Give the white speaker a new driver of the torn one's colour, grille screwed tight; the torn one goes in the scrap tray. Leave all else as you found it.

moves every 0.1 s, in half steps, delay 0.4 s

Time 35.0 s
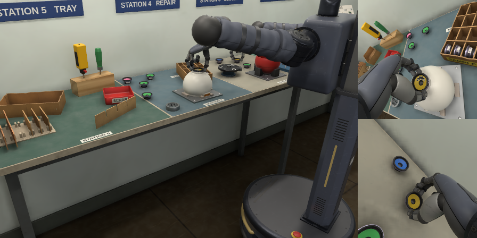C527 R593628713500600500425500566043t515517624i524575626m506574625r491540561l479540555e690581677 L524604582500600500592500460042t515483625i524426626m506425625r490460561l479461555e523548494

R498442496500492500500r499501498l500501498 L498468500r499499499l500499499
R493422487500486500500 L494462498
R482418467500484500500 L474458494
R468426441500484500500r500502499 L453460490r500499499e510490477
R458448423500484500500 L433480487
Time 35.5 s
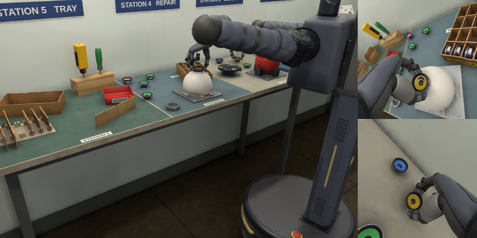C527 R593625713500600500425500566043t515517624i524575626m506574625r491541558l479541552e690580678 L524602582500600500592500460042t515483624i524426626m506425625r491459557l479460552e524547494

R453470410500484498500e463488505 L423498486500502500500
R449482406498484498500e458490505 L419508484
R449486406498482500500 L419510484500502500500
R449490406500482500500 L419512484
R451488406500484500500 L421510486
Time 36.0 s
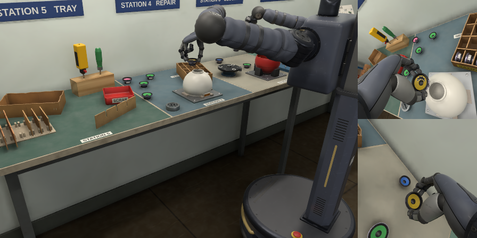C527 R587606701500600500416500554043t515517624i524575626m506574625r490543556l478542551e686575679 L515593580500600500592500460042t515483624i524426626m506425625r490458556l478459551e525545489

R451490406498484500500 L421510486e500502494
R449490406498484500500 L421510486500502502500
R449490406500484502500 L421508486
R451488406500484502500 L421512484
R451488406500484500500 L421510484502502500500
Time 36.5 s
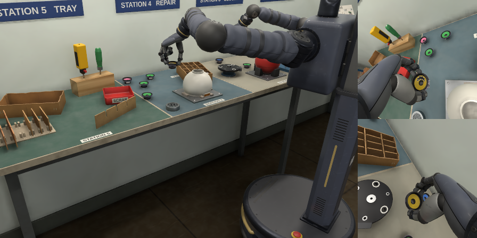C527 R574602675501600500409500541043t515517624i524575626m506574625r490543556l478542551e673574679 L493596576501600500591499459042t515483624i524426626m506425625r490458556l478459551e526550485

R449488406500484500500e423484478 L421510486
R449488406500484500500 L421510486
R451488406500482500500 L421510486
R451490406498482500500 L423510486500502502500
R451488406498484502500 L423514484
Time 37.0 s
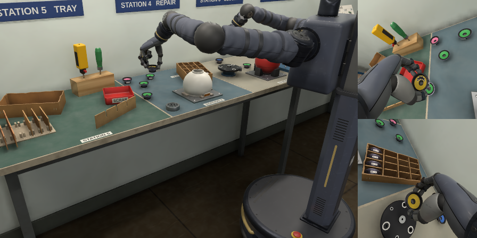C527 R560599650500600500404500526043t515517624i524575626m506574625r490543556l478542551e654573676 L471599572500600500590500457042t515483624i524426626m506425625r490458556l478459551e525552487

R451488406500484502500 L423522484e489506541
R451488406500484500500 L429530487
R451488406500484500500 L443544490500502502500
R451490406500484502500 L460556493
R451488406500484502500e438482439 L478550496
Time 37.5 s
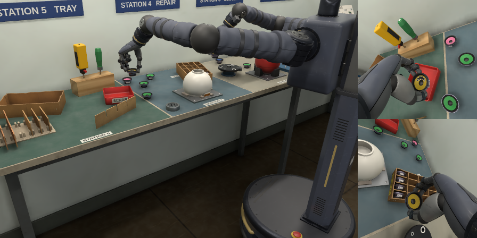C527 R546596624500600499401500511043t515517624i524575626m506574625r490543556l478542551e634570667 L449602568501600500590500456042t515483624i524426626m506425625r490458556l478459551e522554495

R451488406500484500500e445464436 L492534499
R457492412500484500500e458448443 L500516500
R462498425500484502500e470440450
R475510454498486502500e486458471
R488520479498490502500e495478488 L502496500
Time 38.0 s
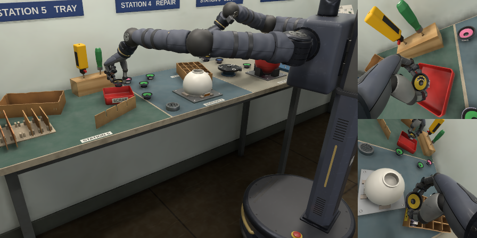C527 R533594598500600500400500495043t515517624i524575626m506574625r490543556l478542551e615567652 L435614565500600500589500455042t515483624i524426626m506425625r490458556l478459551e520560504

R498516496
hold
hold
R500500500
R500502500 L500502500
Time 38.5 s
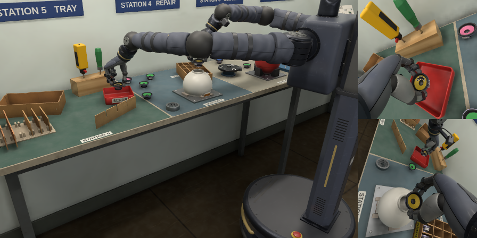C527 R524595582500600500402500482043t515517624i524575626m506574625r490543556l478542551e608555640 L435616565500600500589500455042t515483624i524426626m506425625r490458556l478459551e519561504

R500512500 L500512500
R500524500 L500524502
R500530500 L500534502t502485497r500499500
R500530500 L500540502
R500524500 L500536500
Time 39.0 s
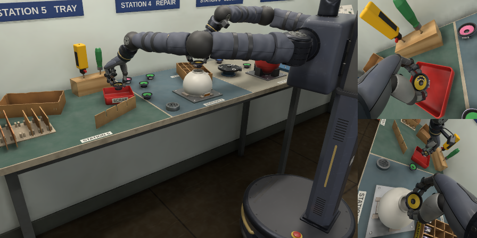C527 R524596581500600499402500482043t515517624i524575626m506574625r490543556l478542551e608555640 L435617565500600500589500455042t515483624i524426626m506425625r490458556l478459551e519561504

R500518500502500500500 L500526500
R500510500 L500512500
hold
hold
hold
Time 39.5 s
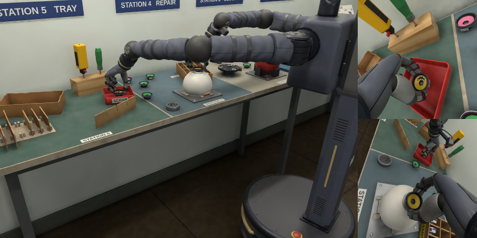C527 R524604582500600500402500482043t515517624i524575626m506574625r490543556l478542551e607559641 L435626565500600500589500455042t516483624i524426626m506425625r490457556l478459551e519565505

Rt501511498i499494499m500494498 Lt501489499i499506499m500505499
Rt500504500i500498500m500498500 Lt500496500i500502500m500502500
Rt500499500i500501500m500501500 Lt500501500i500499500m500499500
Rt500498500i500502500m500502500 Lt500502500i500498500m500498500
Rt500497500i500504500m500504500 Lt500503500i500496500m500497500
Rt500496500i500504500m500504500 Lt500504500i500496500m500496500
Rt500496500i500506500m500506500r500498504l500499504 Li500494500m500495500r500502503l500501501
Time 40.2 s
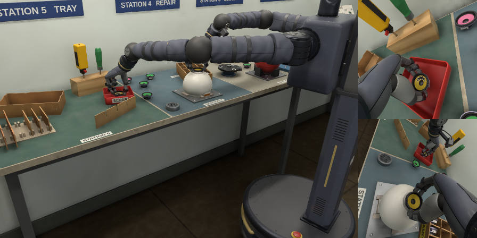C527 R524604581500600500402500482043t515516624i524575626m506574625r490543556l478542551e607560641 L435627566500600500589500455043t516484624i524426626m506425625r490457556l478459551e519566506

Rl500499503 Lt499502500r500503504l500502505
Rt500499500r500498507l501498506 Lt499500500r500502507l500501504
Rr500500504l500500503
Rr500500504l500500503 Lr500500504l501500502
Rl500500502
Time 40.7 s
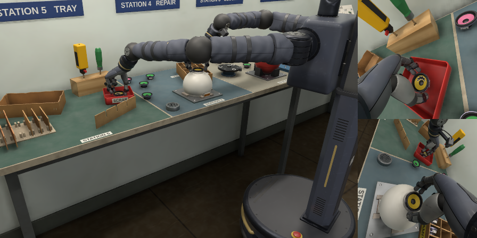C527 R524604581500600500402500482055t515511625i524581626m506581625r490542558l478541553e607560641 L435627566500600500589500455054t516489624i524419626m506419625r490458558l478459552e519566506

Rr500500502 Lr500500502l500500502
Rr500500502 Ll500500502
Rl500500501
R500498500r500499501 L502498500
R500488500 L502488500l500500501
R502472500l501499501 L500474500
R506452504500506500500e504468500 L502452500500496498500e502472498
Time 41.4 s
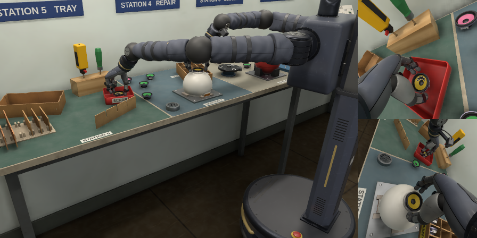C527 R524604581500600500402500482057t515510625i524583626m506583625r490541565l478540558e607560641 L435627566500600500589500455055t515489624i524418626m506418625r490460566l478460558e519566506

R511438517500512500500e512444505 L510436497500490500500
R525438540500516500500e530434524 L533432486500484500500
R541450563500520500500e547446546 L558442474500480500500t500504500i500496500m500496500
R550468580500522500500 L579464466500478500500t500507500i500493500m500493500
R554486586500522500500 L589486463500476500500
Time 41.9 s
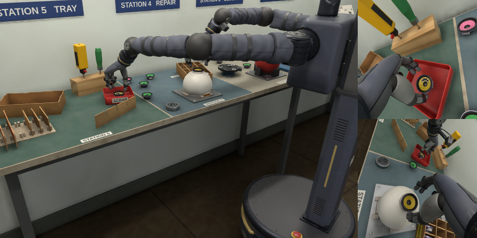C527 R524597582500600500401500485057t515510625i524583626m506583625r490540566l479539560e608556641 L435620565500600500590500457055t515489624i524418626m506418625r490460566l478460559e519563505

R553496588500522500500 L591498461500476498500
R553500588500522498500 L593500461500478498500
R553500588500522498500e564496551 L593500461498478498500
R556500586500522498500e569494547 L593500459498478498500
R554500586500522500500e569498543 L593500459500478498500
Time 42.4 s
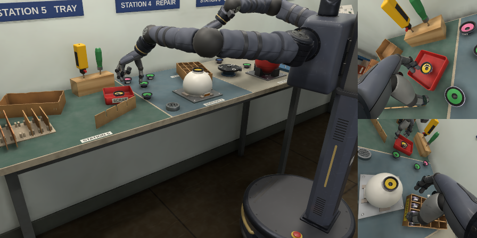C527 R536588601499600500400499504057t515510625i524583626m506583625r490540566l479539560e620545653 L454609558499600500597501476068t515495624i524411626m506412625r490460566l478460559e524555487

R553500588500522500500e569502539 L593504459500478498500
R553500588500522498500e570504535 L591514461498478498500
R553500588500522498500e572504532 L585528464498478498500
R554500586500522500500 L562546475498478498500
R554498586502522500500 L537560485498478498500
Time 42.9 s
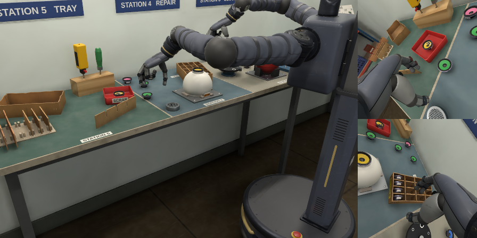C527 R550588625500600500403500525057t515510625i524583626m506583625r490540566l479539560e638545667 L479609547499600501600501497069t515495624i524411626m506411625r490460566l478460559e532559470

R548500580502522498500 L517554493498482498500
R541502569500520498500 L504538498498486498500
R530500550500518500500 L500518498500492498500
R520500532500514500500e520494502
R509498515
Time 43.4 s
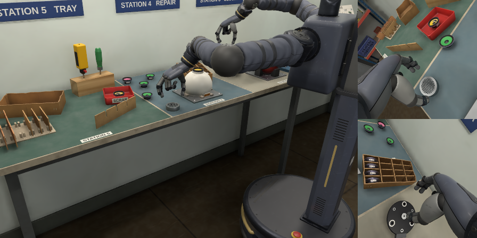C527 R565588649500600500410500544057t515510625i524583626m506583625r490540566l479539560e657547675 L496620540499600500599501517069t515495624i524411626m506411625r490460566l478460559e536563464

L500500500
hold
hold
L500508500
L500518500
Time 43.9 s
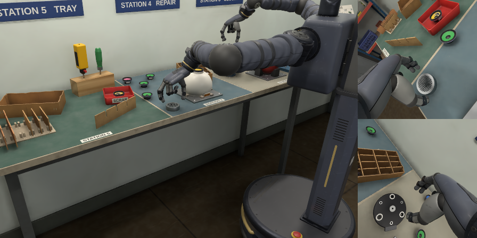C527 R571588659500600500416500555057t515510625i524583626m506583625r490540566l479539560e666547677 L496623539500600500598500522069t515495624i524411626m506411625r490460566l478460559e535563465

L500528500
L500530502
L500526502
L500520500
hold
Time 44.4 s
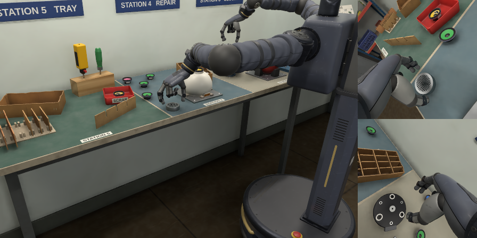C527 R571588659500600500416500555057t515510625i524583626m506583625r490540566l479539560e666547677 L496626540500600500598500522069t515495624i524411626m506411625r490460566l478460559e534563466

L500502500
hold
Lt500494500i500503500m500505500
hold
Li500504500m500505500
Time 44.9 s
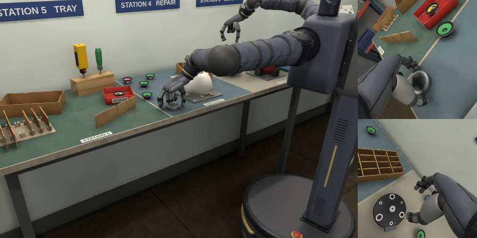C527 R571588659500600500416500555057t515510625i524583626m506583625r490540566l479539560e666547677 L496631540500600500598500522069t515495624i524411626m506411625r490460566l478460559e534564467

Lt500495500i500504500m500505500
Lt500496500i500504500m500505500
Lt500496500i500504500m500505500
Lt500501500i500505500m500500499
Li500505500
Lt500499500i499500500m500501500
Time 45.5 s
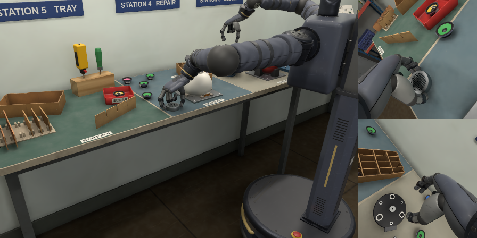C527 R571588659500600500416500555057t515510625i524583626m506583625r490540566l479539560e666547677 L496631540500600500598500522057t515489624i524416626m506418626r490460566l478460559e534564467

Lt500490500i499502500m500505500r500500499l501500499
Lt501483498i499505499m500508499r500500497l501500498
Lt501481498i499508499m500509498l501500497
Lr500500497
Lt501482498i499510499m500511498r500500497l500500498
Lr500500497l500500498
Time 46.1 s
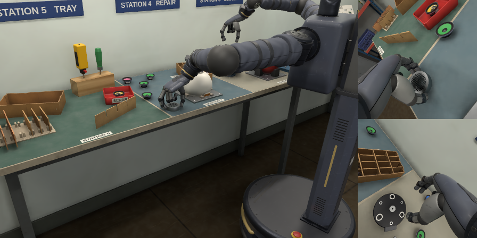C527 R571588659500600500416500555057t515510625i524583626m506583625r490540566l479539560e666547677 L496631540500600500598500522054t515488625i524419626m506419625r490460565l479460559e534564467

Lr500500497l500500498
hold
L502494500i499508499m500510498r500499497l500499498
L500480500
L500456500
L500432500500502500500r499499499l500499498
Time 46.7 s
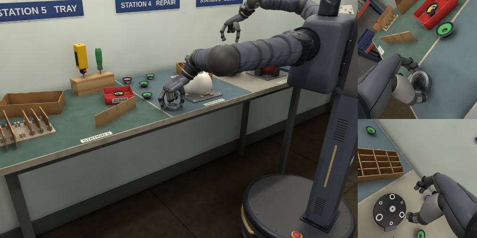C527 R571588659500600500416500555057t515510625i524583626m506583625r490540566l479539560e666547677 L496631540500600500598500522052t515488625i524420626m506420625r490460560l479460554e534564467

L502412500
L500400500498502500500e506478494
L505398508t500482497r500499499
L516400525500504500500
L531420546
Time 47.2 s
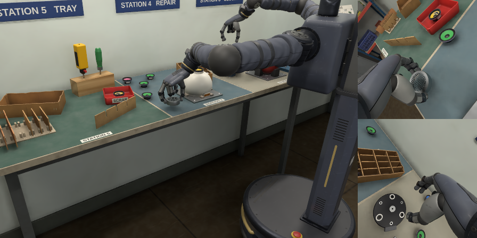C527 R571588659500600500416500555057t515510625i524583626m506583625r490540566l479539560e666547677 L496622540500600500598500521052t515488625i524420626m506420625r490459557l478459552e535563466

L545450568500502500500
L556476584
L559492589500502500500e467452590
L561498591500504500500e473452594
L561500589e476460598
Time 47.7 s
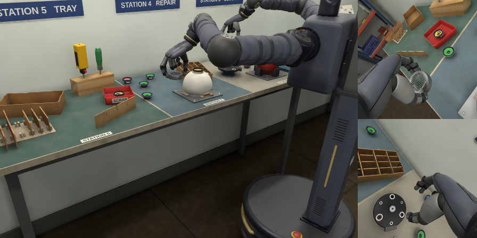C527 R571588659500600500416500555057t515510625i524583626m506583625r490540566l479539560e666547677 L499597545500600500598500519052t515488624i524420625m506420625r490458556l478458551e533556469

L558502585500502498500e482468599
L552506578500502498500e491470592
L540512557500502500500e501470570
L522520530500502500500e503480538
L507518511502502500500
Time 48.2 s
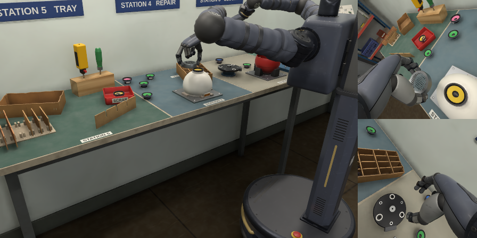C527 R571588659500600500416500555057t515510625i524583626m506583625r490540566l479539560e666547677 L515593568500600500599501517052t515488624i524420625m506420625r490458556l478458551e524544494

hold
hold
hold
L500500500
L500506500
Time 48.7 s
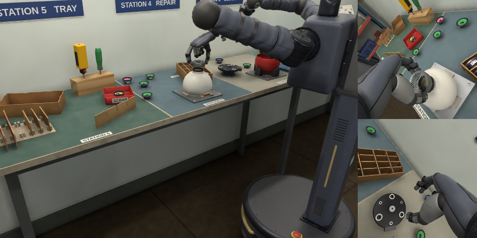C527 R571588659500600500416500555057t515510625i524583626m506583625r490540566l479539560e666547677 L524597581500600500599500515052t515488624i524420625m506420625r490458556l478458551e524538510

L500516502
L500522502
L500522502
L500520500
L500516500
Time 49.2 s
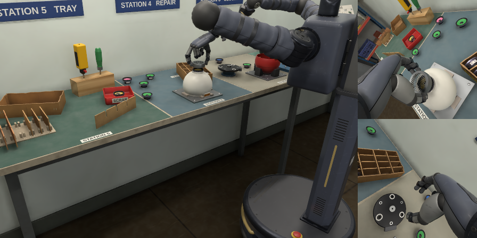C527 R571588659500600500416500555057t515510625i524583626m506583625r490540566l479539560e666547677 L524598581500600500599500515052t515488624i524420625m506420625r490458556l478458551e523539509

L500512500500510500500
L500506500500526500500
L500502498500546498500e502506450
L500502500500570498500
L500504500500590500500
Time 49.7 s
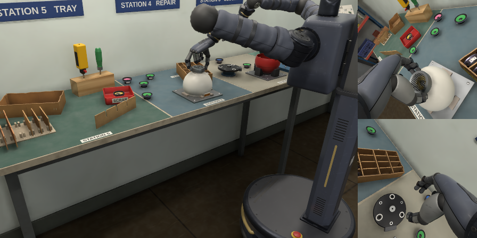C527 R571588659500600500416500555057t515510625i524583626m506583625r490540566l479539560e666547677 L524604582500600500599500515052t515488624i524420625m506420625r490458556l478458551e523541511

L500504498500604500500e516540393
L500504498500606500500
L500504498502598500500
R500500500 L500502498502590498500
L500502498500586498500e512514469
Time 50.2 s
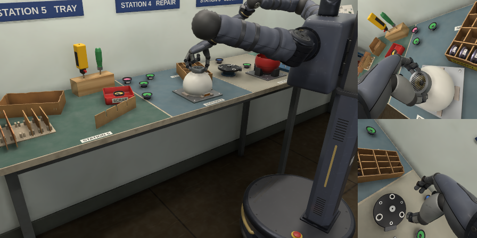C527 R571588659500600500416500555057t515510625i524583626m506583625r490540566l479539560e666547677 L524604582500600500594500465052t515488624i523421625m506420625r490458556l478458551e523545496

L500504500500584500500
L500504500502584500500
L498502500500584498500e489520515
L498502500500584498500e482530531
L498504500500590498500e476534546
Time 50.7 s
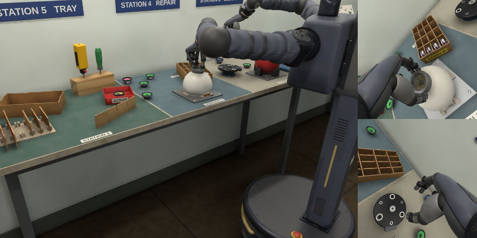C527 R571588659500600500416500555057t515510625i524583626m506583625r490540566l479539560e666547677 L524604582500600499531499405052t515488624i524420625m506420625r490458556l478458551e528553478

L498504500500602500500
L500502500500598500500
L500502500500582498500t499483498i500508499r500499500
L500502500498556498500t499492500i500504500m500505500
L500502500498530500500t500501500i500499500m500499500r500501500
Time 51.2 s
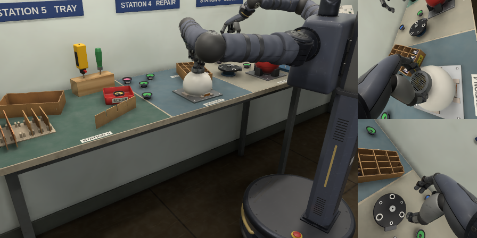C527 R571588659500600500416500555057t515510625i524583626m506583625r490540566l479539560e666547677 L524604582500600500455500411052t516488624i524420625m506420625r490458556l478458551e525559484

L500502500500514500500t500501500i499498500m500498500r500501500
Lt500502500i499497500m500497500
Lt500503500i500496500m500496500
Lt500504500i500496500m500496500r500501502l500501502
Lt499503500i500497500r500501504l500501503
